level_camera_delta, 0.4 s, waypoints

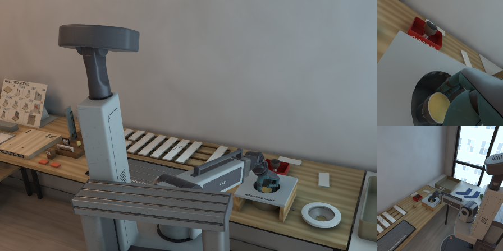R 289 1126 1630, -5 100 -6, 77 8 64, 58, tips 15 12 122, 24 84 123, 6 86 122, -9 32 78, -18 32 70. Base. Camera 1196, -3 43 90, 100 6 0

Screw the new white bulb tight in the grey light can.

R502501500501397501501t500500500m501500501r500500500l500500500 B500500500
